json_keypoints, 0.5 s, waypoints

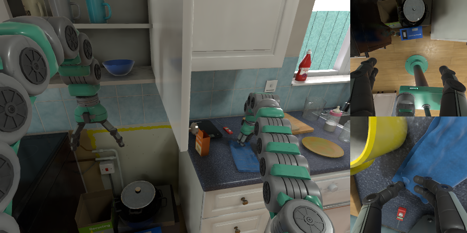R 859 -452 929, 23 -6 -97, -48 86 -17, 20, tips 0 -19 145, 12 18 146, -12 18 146. L 559 214 1161, 0 0 -100, 0 -100 0, 126, tips 0 75 145, 12 -74 147, -12 -74 147. Camera 41 -6 1521, 89 -6 -46, -7 -100 0
{"right": {"points": [831.7, -444.4, 1045.5, 868.5, -469.0, 932.2, 849.4, -434.7, 925.5], "thumb": [0.0, -18.9, 144.8], "index": [11.5, 17.9, 146.0], "middle": [-11.5, 18.2, 146.2]}, "left": {"points": [559.0, 213.8, 1281.4, 559.0, 140.8, 1161.4, 559.0, 286.9, 1161.4], "thumb": [0.0, 75.2, 145.4], "index": [11.5, -74.1, 146.5], "middle": [-11.5, -74.1, 146.5]}}

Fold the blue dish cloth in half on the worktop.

{"right": {"points": [841.7, -475.8, 1043.2, 889.9, -507.9, 935.5, 868.1, -467.8, 924.0], "thumb": [0.0, -22.6, 145.7], "index": [11.5, 20.9, 147.0], "middle": [-11.5, 20.5, 146.4]}, "left": {"points": [559.0, 213.9, 1281.5, 559.0, 140.9, 1161.5, 559.0, 287.0, 1161.5]}}
